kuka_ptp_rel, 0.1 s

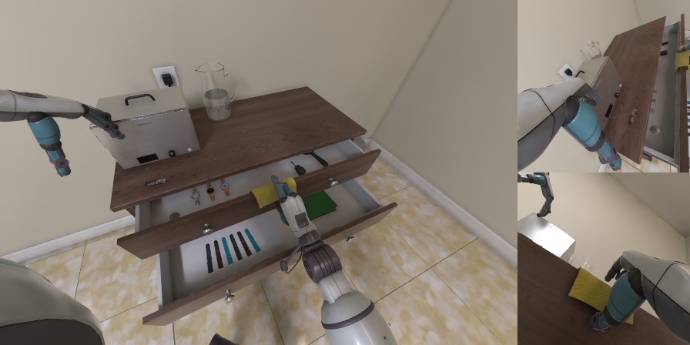R joints 35 23 -39 115 13 7 4, 607 110 717, 67 66 -35, 24 25 94, 57, tips 22 5 154, 21 111 155, 8 54 93. L joints -1 52 71 137 79 -93 11, 406 543 934, 0 0 -100, -100 0 0, 119, tips 21 13 152, 30 -130 154, 6 -130 154. Torso joints 292. Camera 247 29 1238, 61 25 -75, 38 -93 0

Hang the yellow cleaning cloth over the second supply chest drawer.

R: PTP_REL {A1 -0.05, A2 -0.03, A3 0.07, A4 0.33, A5 0.00, A6 -0.33, A7 -0.02}
R: GRIP(51.9)
